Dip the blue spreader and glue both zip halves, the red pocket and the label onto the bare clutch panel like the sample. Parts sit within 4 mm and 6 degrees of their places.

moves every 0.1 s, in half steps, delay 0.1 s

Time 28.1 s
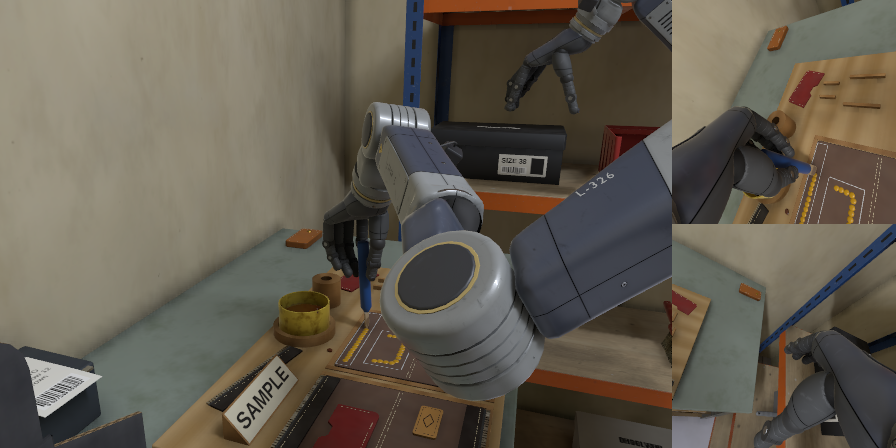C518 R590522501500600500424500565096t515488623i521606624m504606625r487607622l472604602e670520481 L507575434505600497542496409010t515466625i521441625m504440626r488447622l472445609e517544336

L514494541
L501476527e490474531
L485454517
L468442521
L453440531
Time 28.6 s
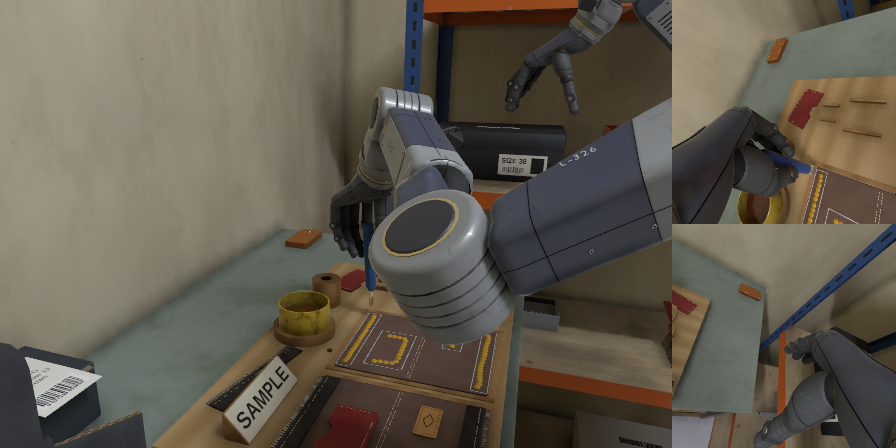C518 R590522501500600500424500565096t515488623i521606624m504606625r487607622l472604602e670520481 L508570444504600497542496409010t515466625i521441625m504440626r488447622l472445609e515539346

L441456538
L436476541
L447498536t500492498
L463510524t501491497m500505498
L481510510i499504499
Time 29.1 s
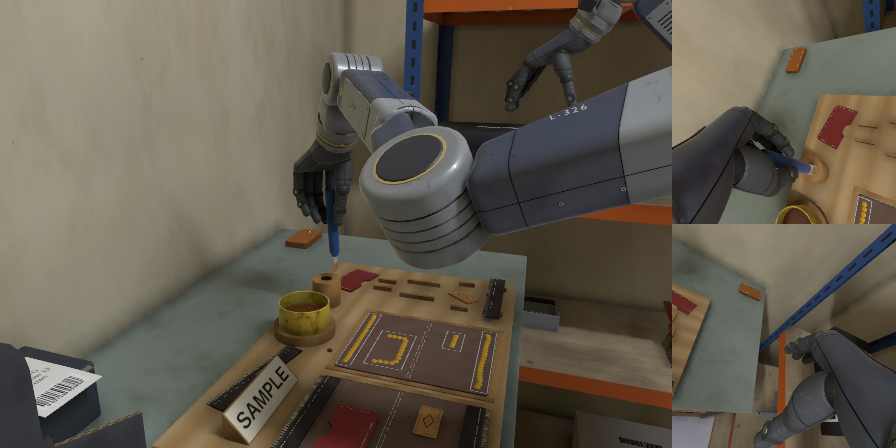C518 R590522501500600500424500565096t515488623i521606624m504606625r487607622l472604602e670520481 L494561454505600497542495409010t515466625i521441625m504440626r488447622l472445609e514529357

hold
Lt500492498
Lt500495499i500503499m500504498
hold
hold
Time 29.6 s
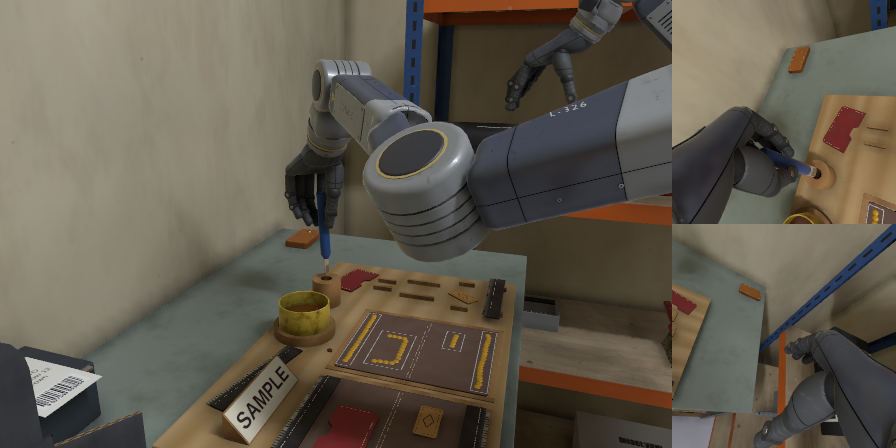C518 R590522501500600500424500565096t515488623i521606624m504606625r487607622l472604602e670520481 L491563456505600498542496409009t516465625i520441625m504441626r488447622l472445609e515529359

L501516496t500493498
L499532496500500498500e502508499
L499540496
L501540496
L503538497
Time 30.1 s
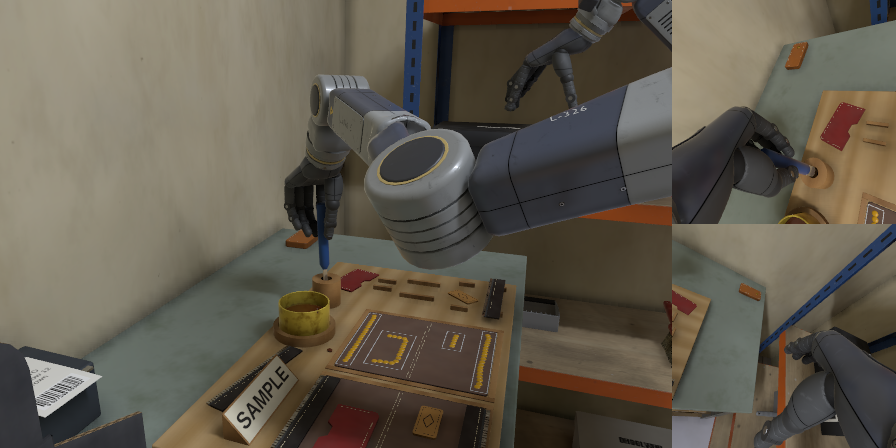C518 R590522501500600500424500565096t515488623i521606624m504606625r487607622l472604602e670520481 L490567456505600498542496409009t515466625i521441625m503441625r488447622l472445609e515530358

L500534498
L500520498
hold
Lt499494498
hold
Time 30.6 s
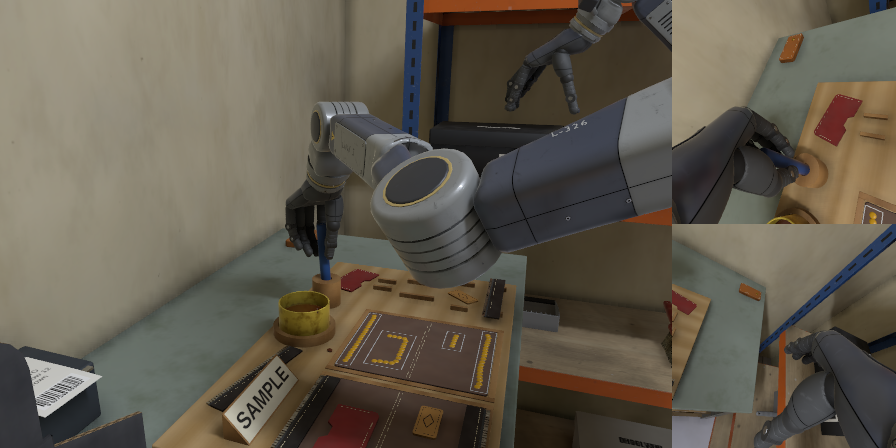C518 R590522501500600500424500565096t515488623i521606624m504606625r487607622l472604602e670520481 L490576456505600498542496409009t516465625i521441625m503441625r488447622l472445609e517534358

Lt499495499i500502499m501503499
Lt500498500i500501500m500501500
L500496498t500501500i500499500m500499500r500499500l500499500
L500494498t501502500i500497500m500498500r500497500l500497500
L501492496t501503500i500496500m500497500r500496500l500496500
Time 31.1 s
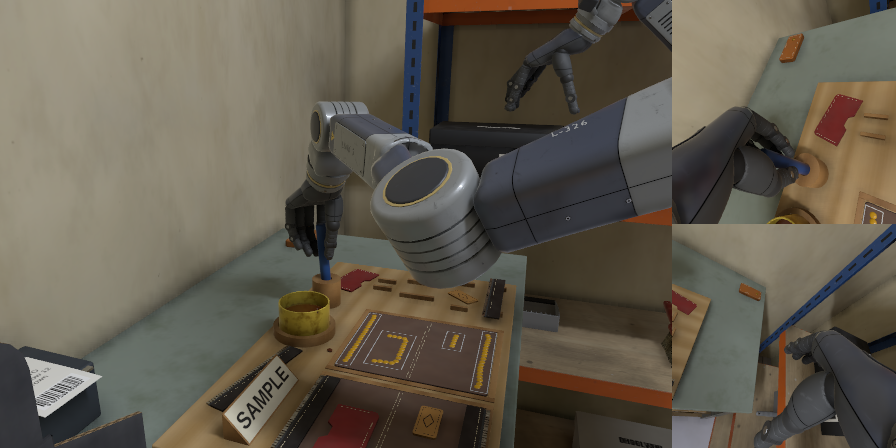C518 R590522501500600500424500565096t515488623i521606624m504606625r487607622l472604602e670520481 L490576456505600498542496409011t515466625i521441625m504440626r488447622l472445609e517534358

L501474496501500502500t500504500i500495500m500496500r500495500l500495500
L501454496501500504500t500511499i500489500m500489499r500488500l499485500
L503440497503500505500t500511499i500490500m500489499r500483500l500485500
L503434497503500505500t500508500i500492500m500492500l501489500
L501440496503500505500l501494500e489472503
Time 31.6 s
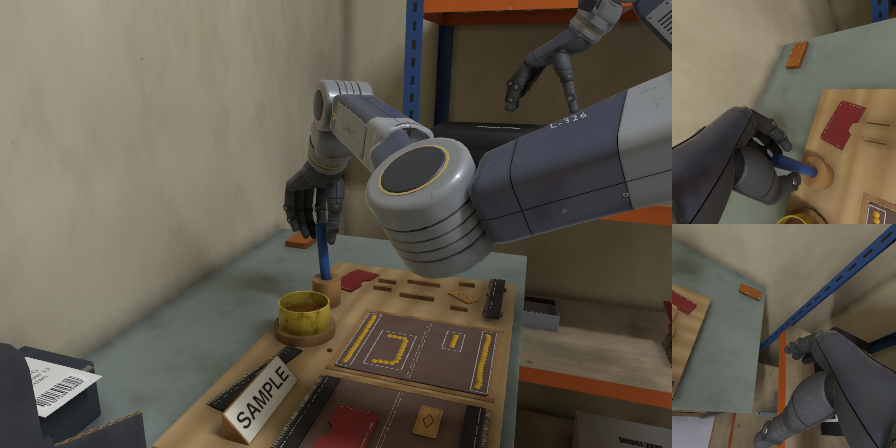C518 R590522501500600500424500565096t515488623i521606624m504606625r487607622l472604602e670520481 L490567456503600499542498409031t515476624i521430625m504430625r488434622l471430610e515531357

L500452498501500504500e491472502
L501474496
hold
L500498498
hold
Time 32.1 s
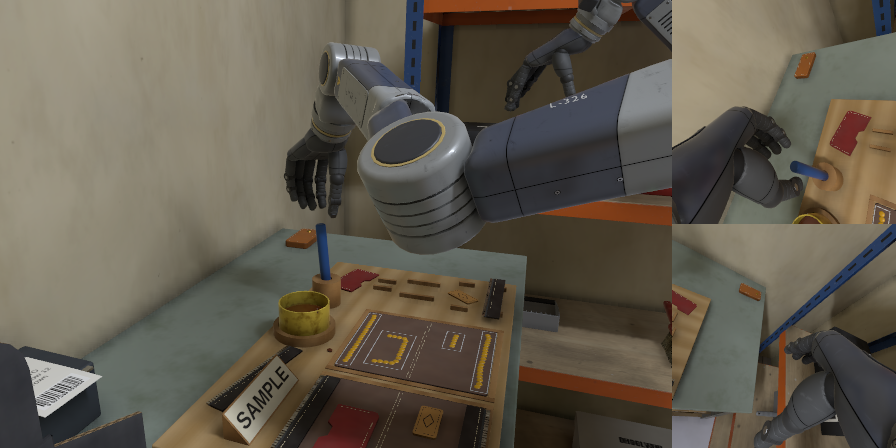C518 R590522501500600500424500565096t515488623i521606624m504606625r487607622l472604602e670520481 L491557456500600500542500409038t515480625i521427625m504426626r488426622l472425610e514526357

hold
Lt500503500i500495501m501504498r500501499
Lt500513501i498485502m501518487r500514493l501506499
Lt500524500i496476500m502529467r501530476l505525489
Lt500528498i495477498m502524458r502531457l507536470
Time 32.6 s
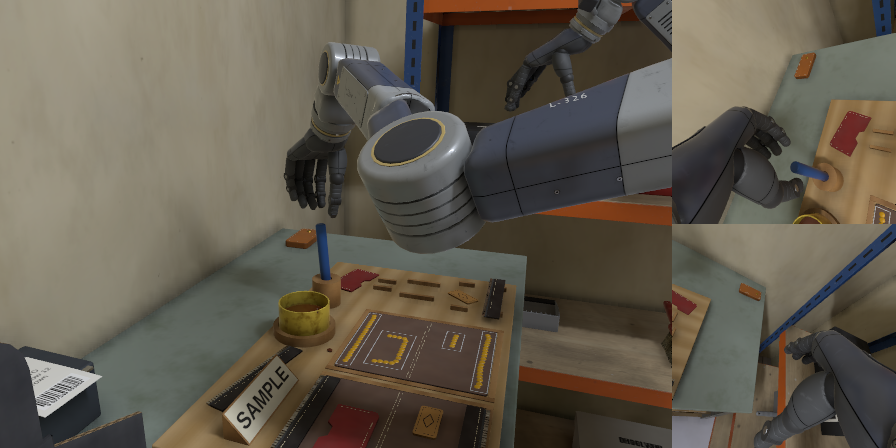C518 R590522501500600500424500565096t515488623i521606624m504606625r487607622l472604602e670520481 L491557456500600500542500409040t515481625i521424626m504429624r488427621l472425610e514526358

Lt500521497i496482496m502511464r500518456l505529457
Lm501502484r500505473l501511465
Li499496499m500501494r500500488l500500480
Lm500500497r501500495l500499492
Ll501500496
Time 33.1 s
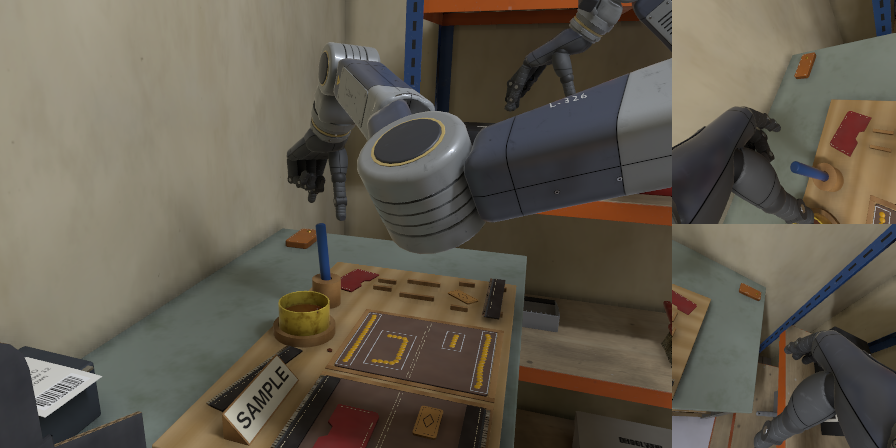C518 R590522501500600500424500565096t515488623i521606624m504606625r487607622l472604602e670520481 L490557456500600500542500409071t515512623i515394623m506457577r489460570l478461564e514526358

L501500496t500496501i500502500r501500498l501500498
L495512478502494500500t500484502i500510502
L485528453502484500500t500484499i500513501
L477542430500478500500t500486496i500516495
L473550419500474500500t500490490i500513491
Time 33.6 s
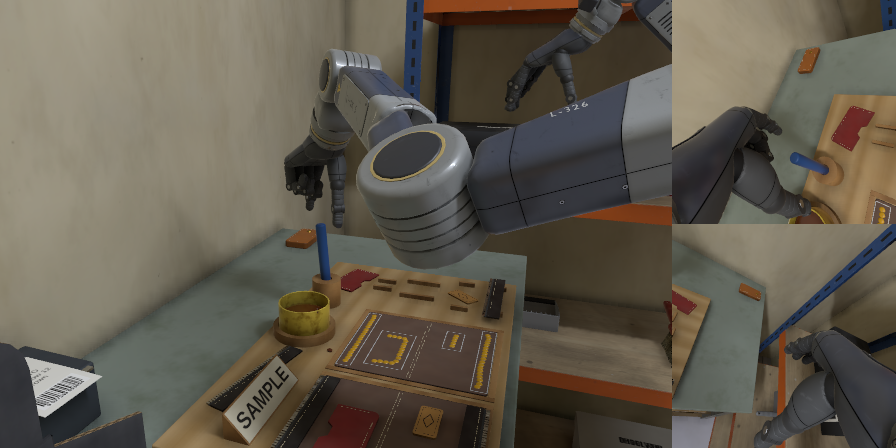C518 R590522501500600500424500565096t515488623i521606624m504606625r487607622l472604602e670520481 L489560452500600500547500412055t515500624i515403625m506456575r490460566l479461560e513529353

L470556414500470500500t501489484i501513483e505544431
L473556413500470500500t501489486i501511487e509542432
L472556414500472500500t501488491i501510492e516542436
L472556414500472500500t499499499i499499501e521542441
L472556414500470500500t500500499i500501500e527540445
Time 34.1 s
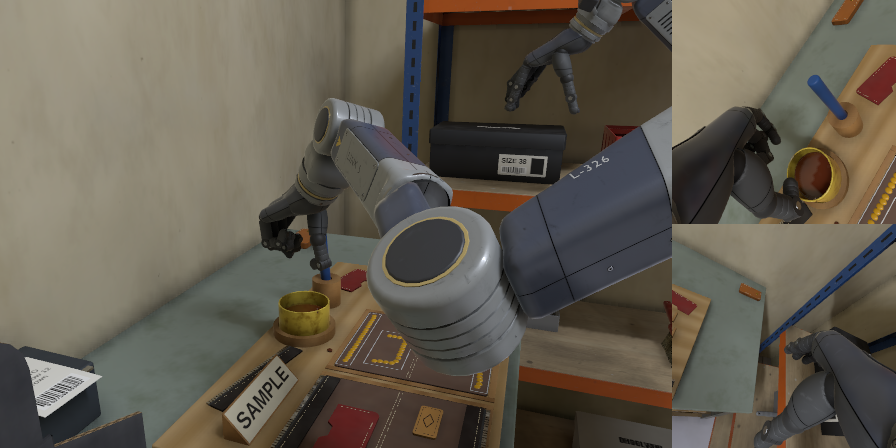C518 R590522501500600500424500565096t515488623i521606624m504606625r487607622l472604602e670520481 L482573431500600501567501425028t516483608i516424608m506456575r490460566l479461560e515542334

L472558416498472500500t500498500i500504500
L478558432498478500500t501496499i501501498
L486554451500484500500i501504499
L493536471500490500500t500501500i500502499
L497514489t500500499i501505499m500500498r500499498l500500499
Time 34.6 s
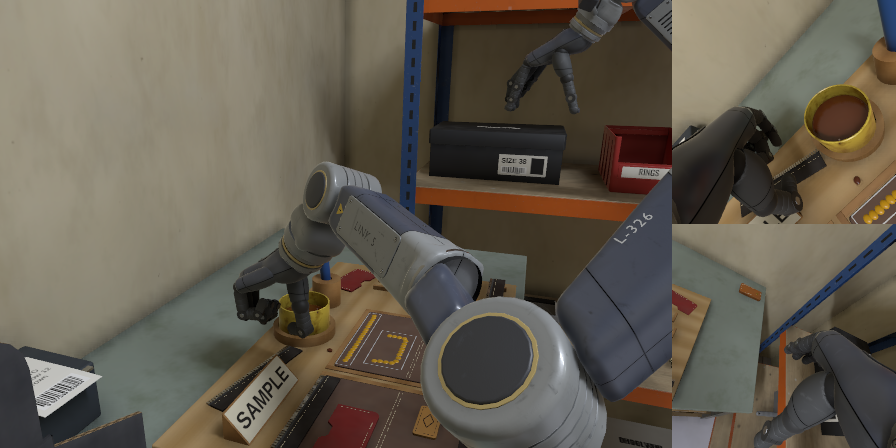C518 R590522500500600500424500565096t515488623i521606624m504606625r487607622l472604602e670520481 L475591410500600501583501445022t517478606i517427608m506456575r490460566l479461560e524552322

Lt500498500i500501500m500500499r500499500l500499500
Lt500499500i500502500l500500499
Lt500499501i499499501m500500501r500500501l500500501
L502512499t500499500
L502530499
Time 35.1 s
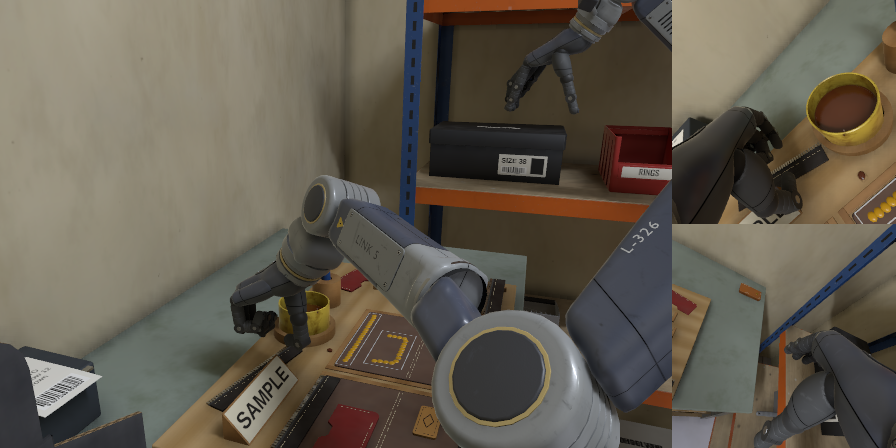C518 R590522501500600500424500565096t515488623i521606624m504606625r487607622l472604602e670520481 L474593409500600501584500446019t517478606i517431607m506456574r490459566l479461559e525553321

L502538499i500499500
L502536499e504506501
L502522499
hold
L500500498
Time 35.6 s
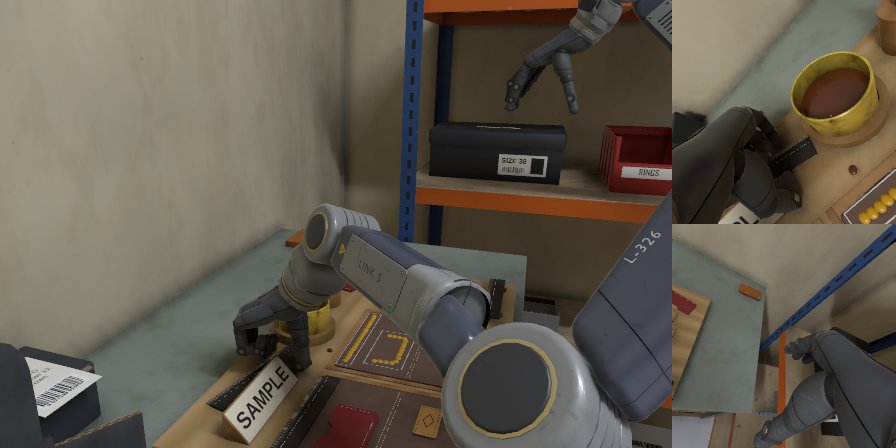C518 R590522501500600500424500565096t515488623i521606624m504606625r487607622l472604602e670520481 L474601409500600500584500446018t517476606i517429608m506456574r490459566l478461560e526556321

hold
hold
hold
Lt501495500i501505500
hold
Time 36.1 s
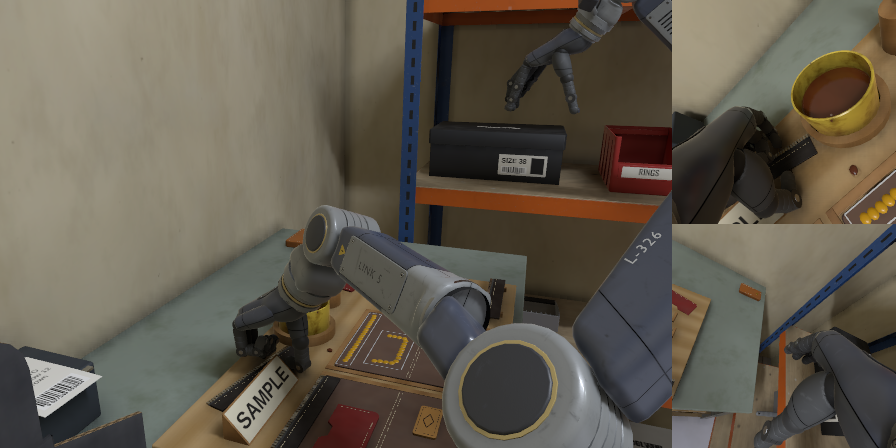C518 R590522501500600500424500565096t515488623i521606624m504606625r487607622l472604602e670520481 L474601409500600501584500446018t517476606i517429608m506456574r490459566l478461560e527556321

Li501505500
Li500505500
Lt500503500i500501500
Lt500499499i500504498m500500499r500500499l501500499
Lt500495498i501506497m500500497r500500497l501500497
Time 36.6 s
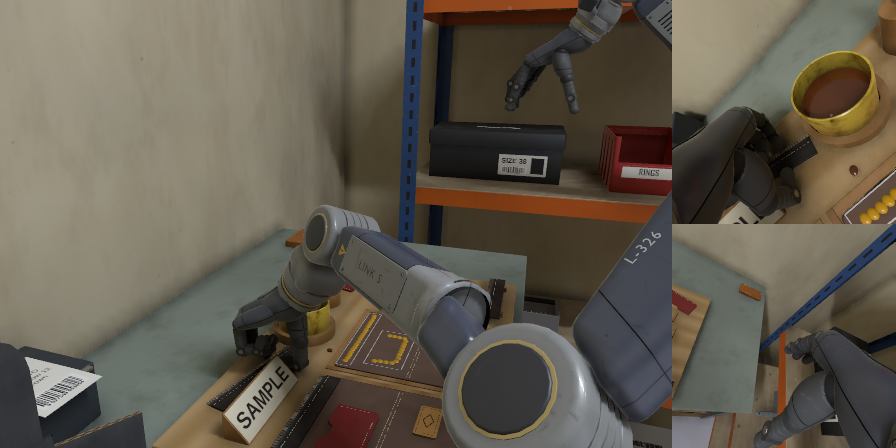C518 R590522501500600500424500565096t515488623i521606624m504606625r487607622l472604602e670520481 L474601409500600501584500446012t517473607i518435608m506456574r490459566l478461560e527556321

Lt500491497i501509496
Lm500500497r500500497l501500497
Lm500500497r500500497l501500497
Li502510496m500500497r500500497
Lm500500497r500500497l500500498
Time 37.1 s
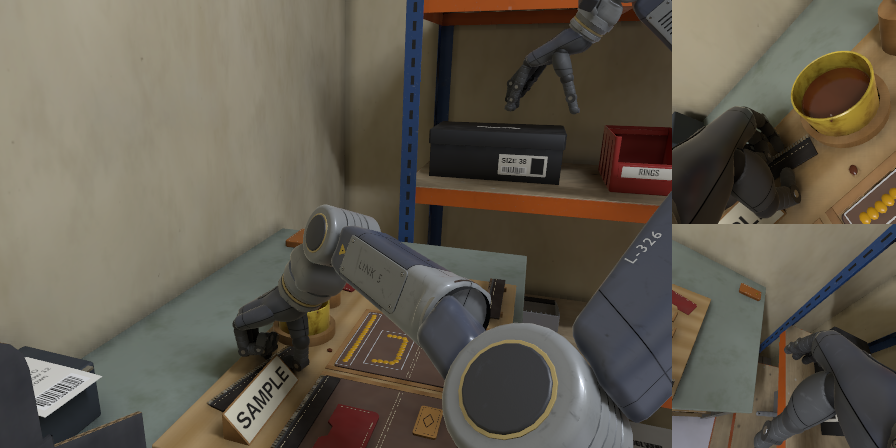C518 R590522501500600500424500565096t515488623i521606624m504606625r487607622l472604602e670520481 L474601409500600501584500446012t517473607i517435608m506456570r490460562l479461556e527556321

L500496498m500500497r500500497l500500498
L500484498
L500472498m500500497r500499497l500499498
L500464498
L502466499
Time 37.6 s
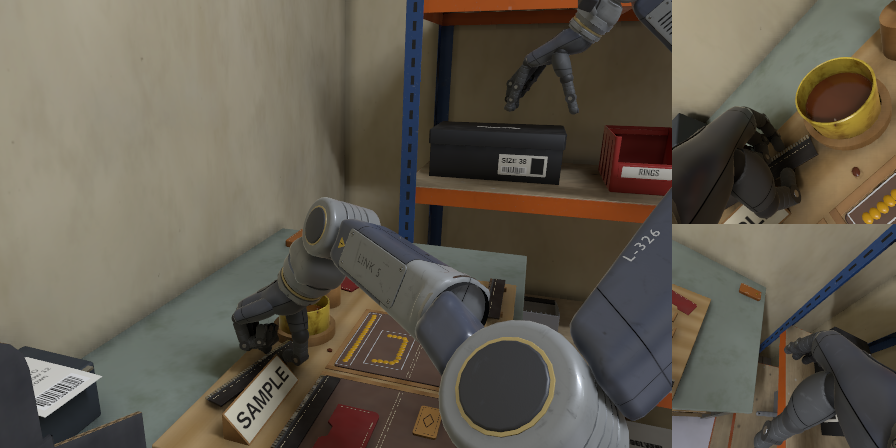C518 R590522501500600500424500565096t515488623i521606624m504606625r487607622l472604602e670520481 L474598409500600500584500446012t517473607i518435608m506456566r491460558l479461553e526555321

L502480499m500499498r499499499l500499499
hold
L500498498
Lt501491496r500499499l500499499
L500488498
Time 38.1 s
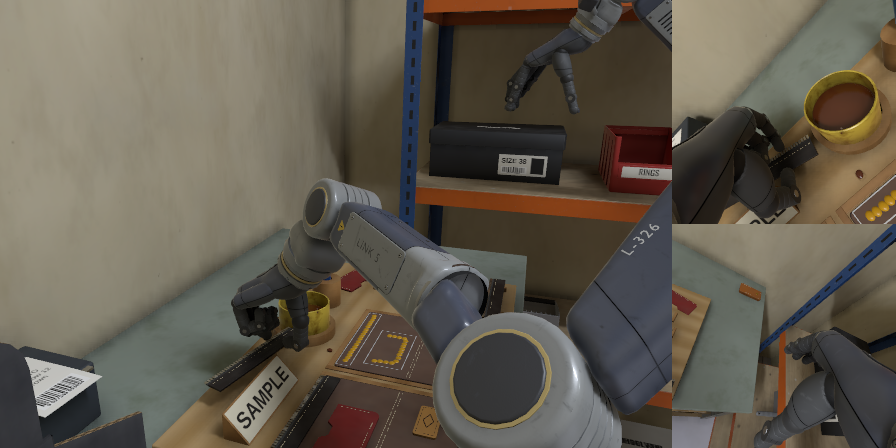C518 R590522501500600500424500565096t515488623i521606624m504606625r487607622l472604602e670520481 L474594409500600501584500446012t517473607i518436608m506455563r490458557l478459551e525554321

L502458499
L509430504
L526418519498496500500e469466523
L546430537498490500500e471468540
L567468554500486500500e486486554
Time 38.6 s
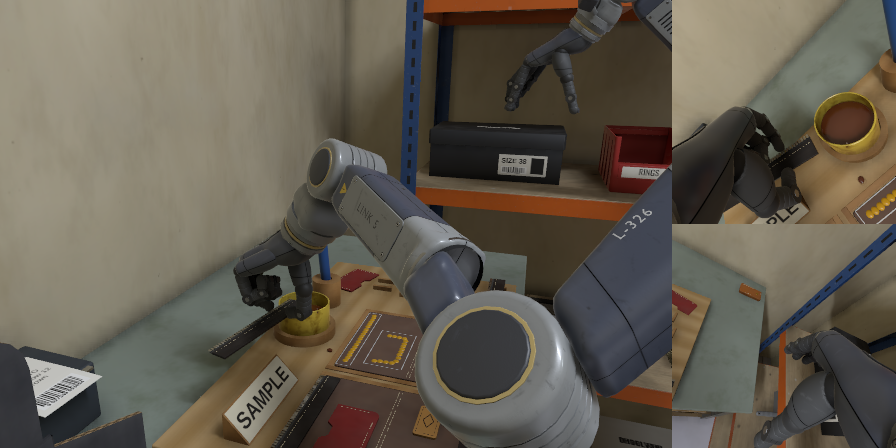C518 R590522500500600500424500565096t515488623i521606624m504606625r487607622l472604602e670520481 L477581411500600500585500447012t518473607i518436608m506455563r490458556l478458551e521549323

L579504564500484500500e500502564
L583526565498484500500e509510570
L579538562498484500500e515514570
L574552556500486500500e521516563
L560564546500488500500
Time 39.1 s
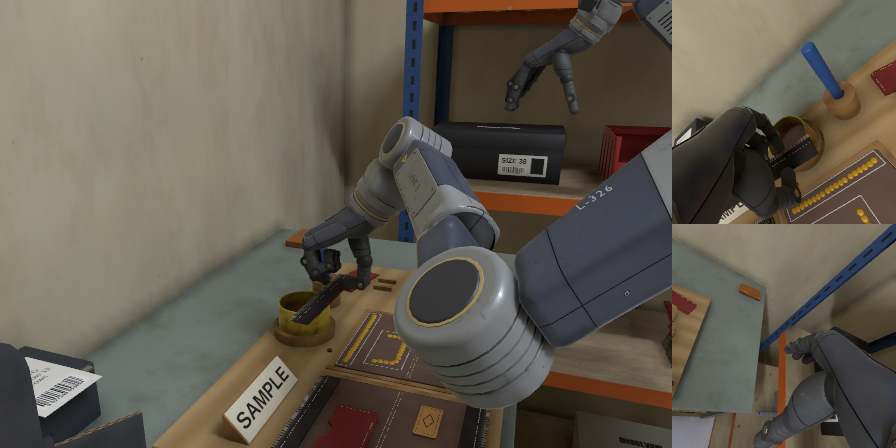C518 R590522501500600500424500565096t515488623i521606624m504606625r487607622l472604602e670520481 L497582427500600499592500460012t518473607i518436608m506455563r490458556l478458551e521549340

L538568528500492500500
L518558511
L506530501
hold
hold
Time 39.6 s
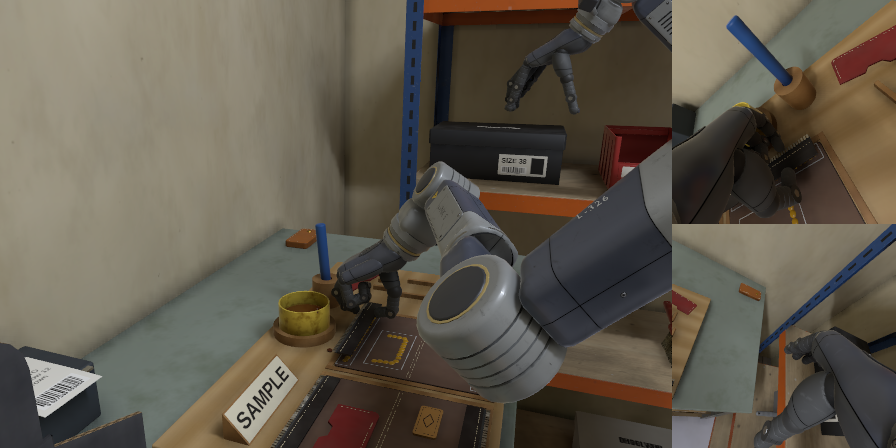C518 R590522501500600500424500565096t515488623i521606624m504606625r487607622l472604602e670520481 L506597435500600499594499466012t518473607i518436608m506455563r490458556l478458551e527554347

hold
hold
hold
L499500498
hold
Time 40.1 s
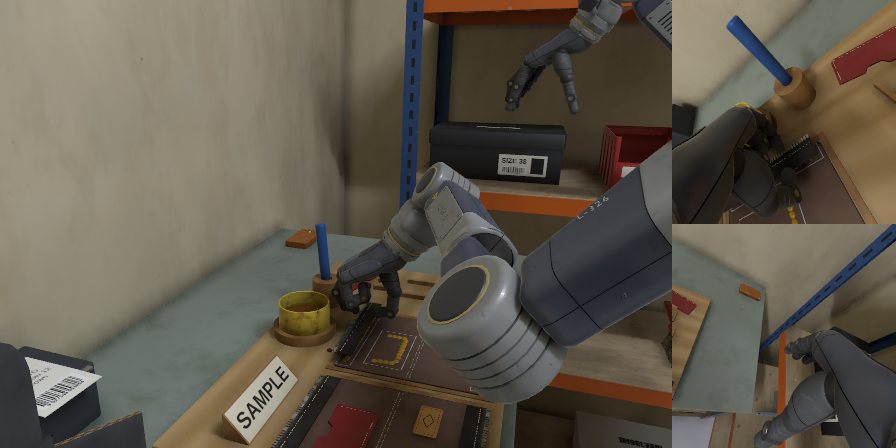C518 R590522501500600500424500565096t515488623i521606624m504606625r487607622l472604602e670520481 L506596435500600499594500466012t518473607i518436608m506455563r490458556l478458551e526554347

hold
L500506498502500500500
L501512496
L499514496
L501512496
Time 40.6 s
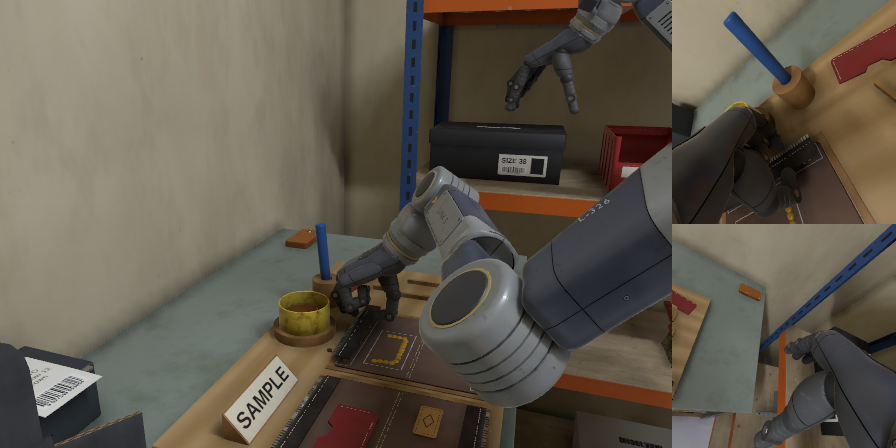C518 R590522501500600500424500565096t515488623i521606624m504606625r487607622l472604602e670520481 L506598435500600500594500466012t518473607i518436608m506455563r490458556l478458551e527555346

L500508498
L500504498
hold
hold
hold
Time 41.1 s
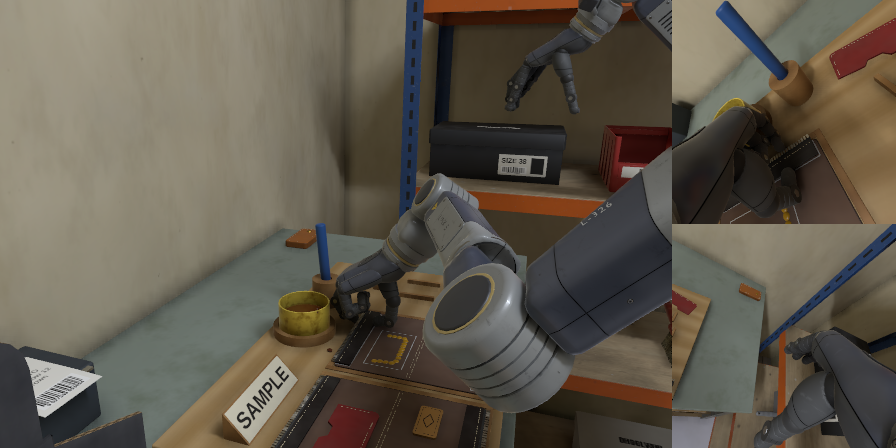C518 R590522501500600500424500565096t515488623i521606624m504606625r487607622l472604602e670520481 L506600435500600500594500466012t518473607i518436608m506455563r490458556l478458551e528556346

Lt500493497i501507498r500499500
Lt500498499i500502499r500499500
Lt500501500i500499500r500501500
Lt500503500i500498500r500501500
Lt500504500i500496500
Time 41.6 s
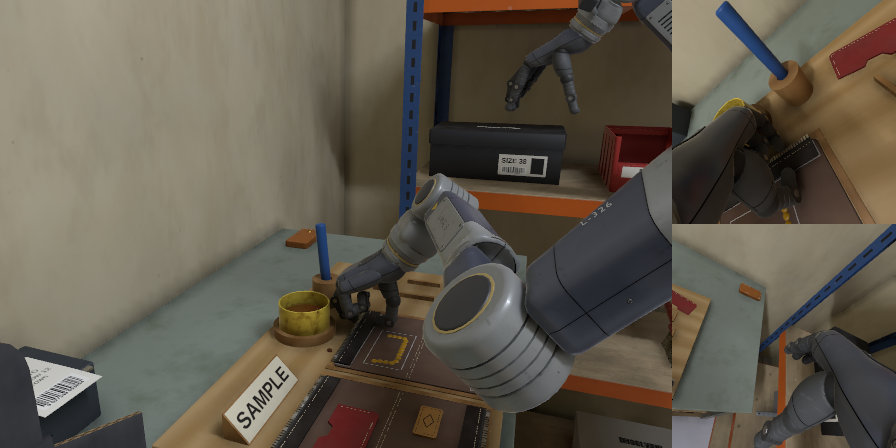C518 R590522501500600500424500565096t515488623i521606624m504606625r487607622l472604602e670520481 L506600435500600500594500466012t518473607i518435608m506455563r490457556l478458551e528556346

Lt500505500i500495500
Lt499502500i499496500m500501505r500500503l500502504
Lm500502507r500501503l500501503
Lt499499499m500501509r500501507l501502506
Ll501501503
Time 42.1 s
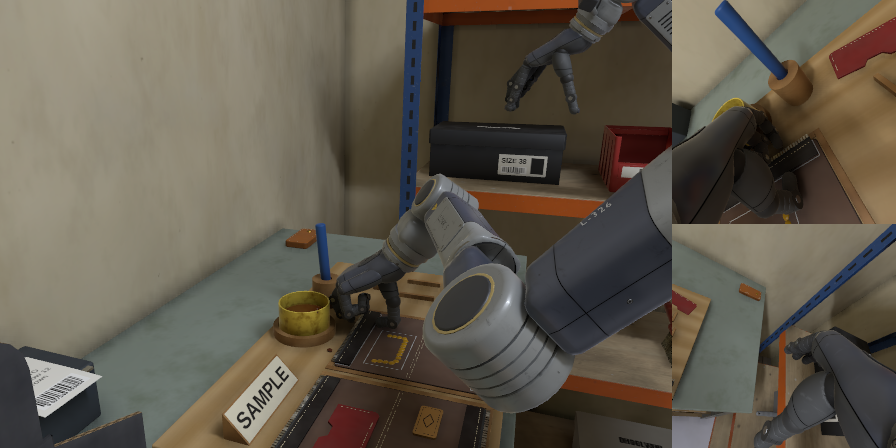C518 R590522501500600500424500565096t515488623i521606624m504606625r487607622l472604602e670520481 L506600435500600500594500466019t517478607i517430608m506456567r490458558l478460553e528556346

L502494499m500499504l500500502
L512472503r500500502l500500502e492488508
L527452509r500500502l501501502e489482518
L555454520m500500501r500500502l501501503e498486532
L577466530e508490548
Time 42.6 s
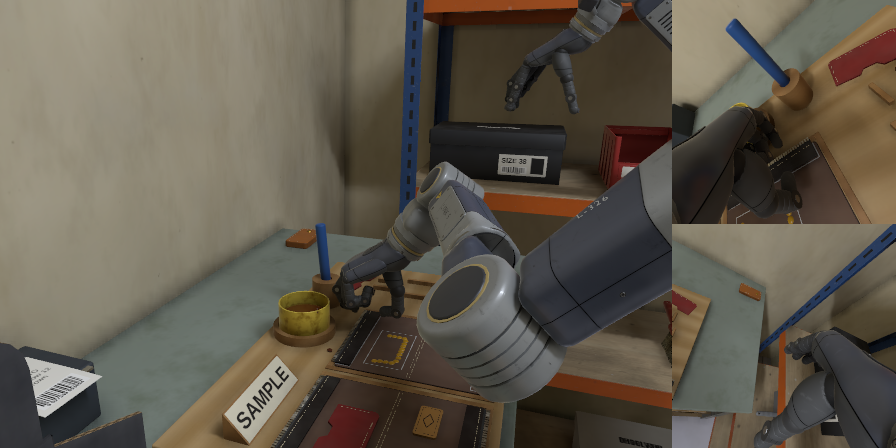C518 R590522501500600500424500565096t515488623i521606624m504606625r487607622l472604602e670520481 L507596435500600500594500466019t517477606i517430608m506456573r490459564l478460557e526554348

L588478535e517494556
L590486535r500501501e522494557
L590490535e526492558
L590490535e530490559
L590492535e534490560
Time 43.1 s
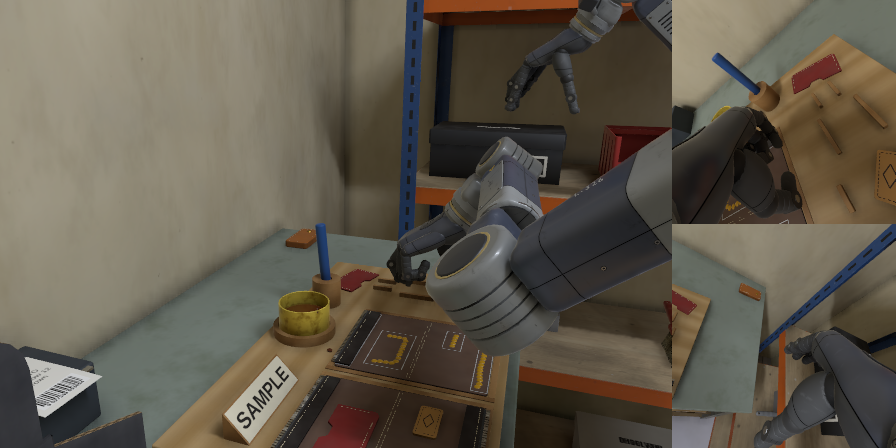C518 R590522501500600500424500565096t515488623i521606624m504606625r487607622l472604602e670520481 L531589446500600500594500466019t517477606i517430608m506456574r490460566l479461560e531552362

L590492535e540488562
L590494535e545488559
L587498533e548488556
L570508524e541492541
L549516517
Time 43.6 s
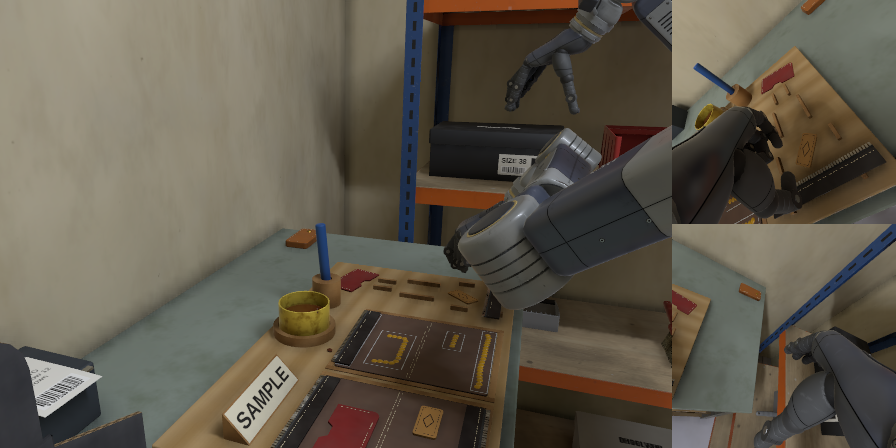C518 R590522501500600500424500565096t515488623i521606624m504606625r487607622l472604602e670520481 L554588455500600500594500466019t517477606i517430608m506456574r490460566l479461560e543549379

L525514508
hold
hold
hold
L501518496
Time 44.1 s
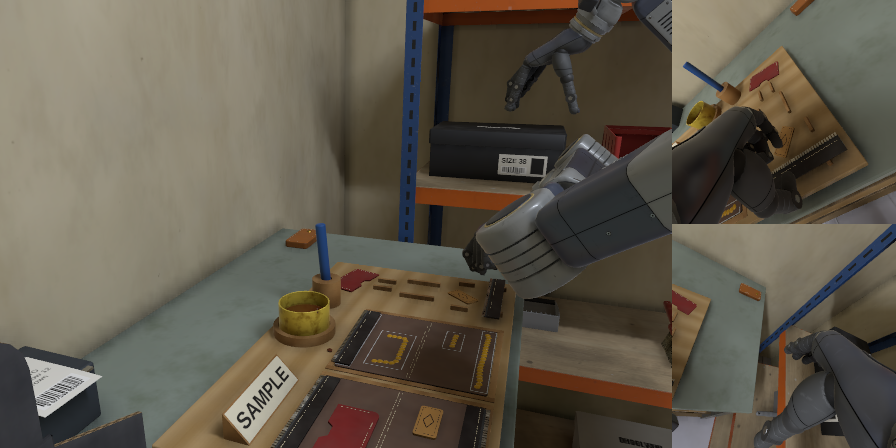C518 R590522501500600500424500565096t515488623i521606624m504606625r487607622l472604602e670520481 L563590459500600500594500466019t517477606i517430608m506456574r490460566l479461560e547548382

L501538494502502500500
L499542496
L499532498
L500516498
L501504496
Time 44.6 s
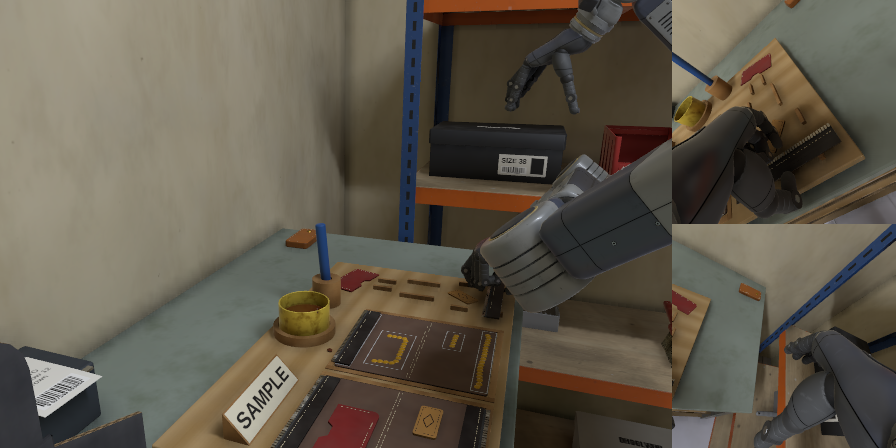C518 R590522501500600500424500565096t515488623i521606624m504606625r487607622l472604602e670520481 L563598458500600501594500465019t517477606i517430608m506456574r490460566l479461560e548551380

hold
hold
Lt500496500i500505500
Lt501495500
Li501505500
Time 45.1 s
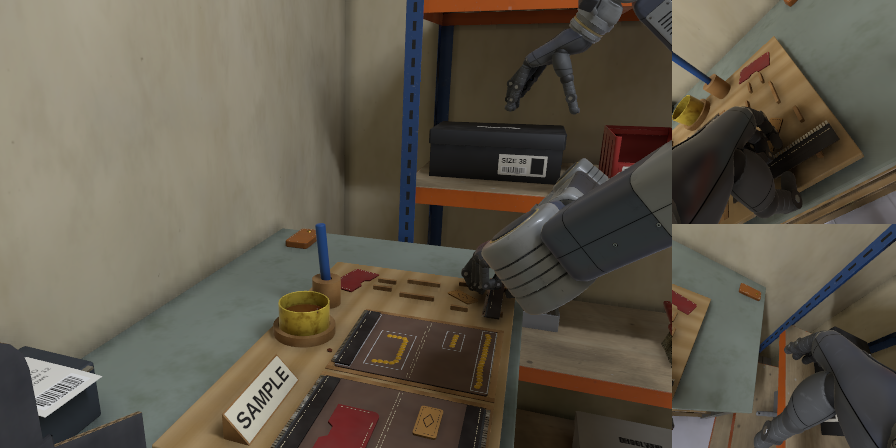C518 R590522501500600500424500565096t515488623i521606624m504606625r487607622l472604602e670520481 L563599458500600501594500465018t517476606i517431608m506456574r490460566l479461560e548552380

Li501505500
Li500503500
Lt499500499i500503498m500500499r500500499l500500499
Lt500495497i501506496m500500497r500500497l500500498
Lt501492496i502508495l501500497
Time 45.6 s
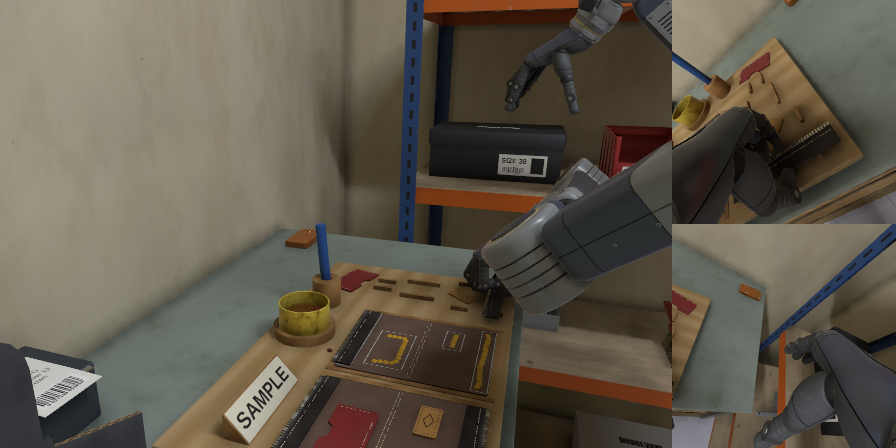C518 R590522501500600500424500565096t515488623i521606624m504606625r487607622l472604602e670520481 L563599458500600501594500465012t517473607i517436608m506456574r490460566l479461559e548552380

Lm500500497r500500497
Lt501491497i502511496m500500497r500500497l501499497
L499498498t500491497m500500497r500500497
L499486498m500500497r500500497l500500498
L500474498m500500497r500500497l500500498
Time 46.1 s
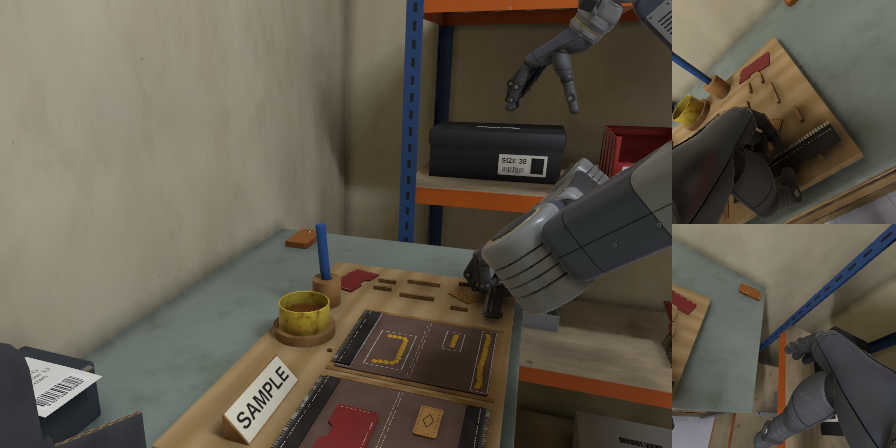C518 R590522501500600500424500565096t515488623i521606624m504606625r487607622l472604602e670520481 L563599458500600501594500465012t518473607i518435608m506456569r490460561l479460555e548552380

L500466498
L501464496t500491495m500500497r500499497l500499498
L501476496e494486509
L500490498
Lm500499498r499499499l500499499
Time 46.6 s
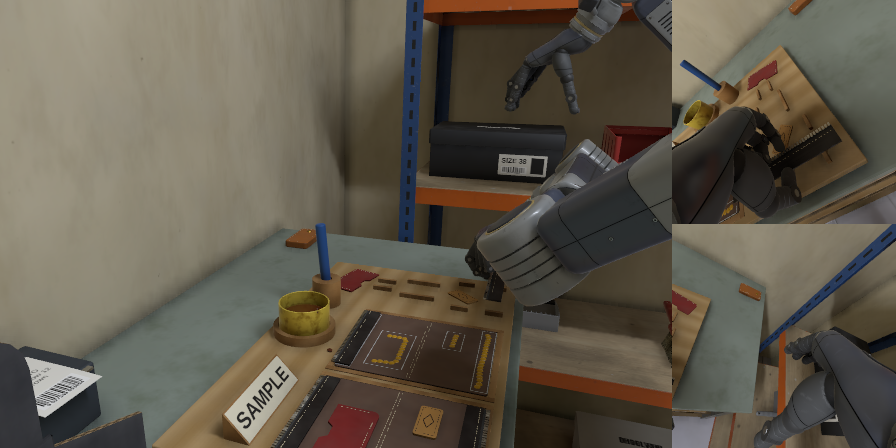C518 R590522501500600500424500565096t515488623i521606624m504606625r487607622l472604602e670520481 L563592458500600501594500465012t518473607i518436609m507456565r491460557l479460552e547549381

hold
L499500496500502500500
L497500487500516500500r500498499l500499499
L495500480500530500500
L492498475500536500500
